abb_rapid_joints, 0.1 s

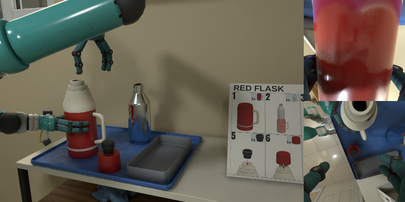R joints 107 82 -70 109 114 -100 70, 402 -265 331, -1 1 -100, 96 -28 -1, 90, tips 0 -54 145, 12 53 146, -12 53 147. L joints 60 24 -78 108 -29 -51 -6, 452 -162 125, 72 -68 -14, 69 73 1, 104, tips 0 61 146, 12 -61 147, -12 -60 147. Torso joints 474. Base. Camera -357 -781 431, 90 38 -23, 38 -92 -3
T_ROB_R: MoveAbsJ [107.3,82.3,-70.0,109.1,114.1,-100.2,69.8], vmax, fine, tool0;
T_ROB_R: g_MoveTo 90.0;
T_ROB_R: Set_thumb [0.0,-54.3,145.3];
T_ROB_R: Set_index [11.5,52.6,146.4];
T_ROB_R: Set_middle [-11.5,52.9,146.7];
T_ROB_L: MoveAbsJ [60.1,24.0,-78.3,108.0,-29.3,-51.4,-5.8], vmax, fine, tool0;
T_ROB_L: g_MoveTo 103.7;
T_ROB_L: Set_thumb [0.0,60.8,145.6];
T_ROB_L: Set_index [11.5,-60.5,146.9];
T_ROB_L: Set_middle [-11.5,-59.5,146.9];
Set_torso [474.1];
Set_base [0.0,0.0,0.0];

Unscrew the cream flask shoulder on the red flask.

T_ROB_R: MoveAbsJ [111.8,76.3,-74.5,105.7,114.3,-98.6,95.2], vmax, fine, tool0;
T_ROB_R: g_MoveTo 90.4;
T_ROB_R: Set_thumb [0.0,-54.6,145.9];
T_ROB_R: Set_index [11.5,53.0,146.3];
T_ROB_R: Set_middle [-11.5,53.3,146.7];
T_ROB_L: MoveAbsJ [59.9,24.0,-78.7,107.6,-29.3,-51.4,-5.8], vmax, fine, tool0;
T_ROB_L: g_MoveTo 88.8;
T_ROB_L: Set_thumb [0.0,17.4,142.3];
T_ROB_L: Set_index [11.5,-23.7,146.0];
T_ROB_L: Set_middle [-11.5,-23.7,146.0];
Set_base [-0.1,-0.1,0.0];
